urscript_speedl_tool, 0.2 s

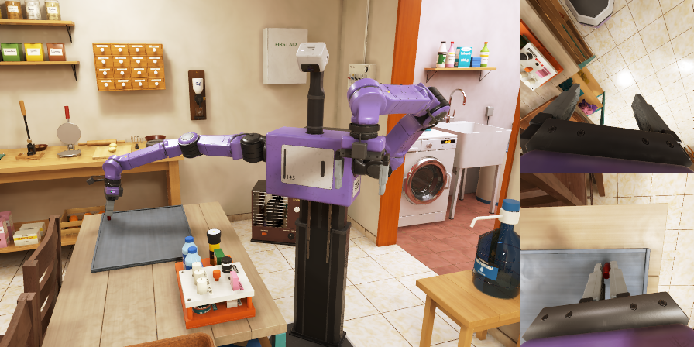R -660 651 1597, -19 98 -9, -44 0 90, 14. L 242 303 912, 0 100 0, 90 0 -44, 94. Base. Camera 1534, 0 29 96, 100 0 0

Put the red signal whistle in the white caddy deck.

speedl(in_tool([0.024, -0.009, -0.127, 0.00, 0.00, 0.00]), a=5) # right
rq_move(224) # right
speedl(in_tool([0.000, 0.000, 0.000, 0.00, 0.00, 0.00]), a=5) # left
rq_move(0) # left
set_base([0.000, 0.000, 0.00])
